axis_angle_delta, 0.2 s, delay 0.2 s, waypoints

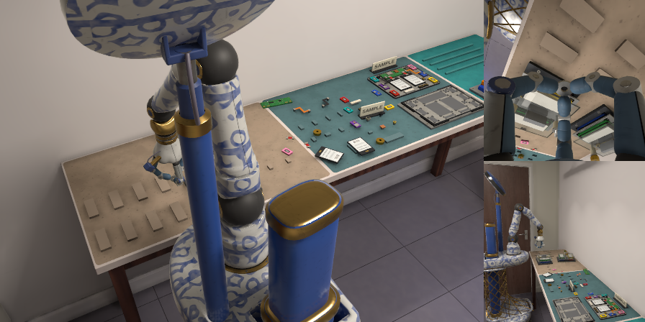R 373 29 119, 0 0 -100, 100 -8 0, 18, tips 0 -17 132, 14 8 131, -14 8 131. Base. Camera -609 418 1046, 65 -41 -64, -56 -82 -4

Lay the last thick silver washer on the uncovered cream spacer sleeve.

position: -0.1 -0.1 0.1; rotation: 0.69 -0.71 0.12 0.3; gripper: 0.3; thumb: 0.0 0.2 -0.1; index: -0.3 -0.1 -0.1; middle: 0.2 -0.1 -0.1
base: -1.4 -3.2 -0.1
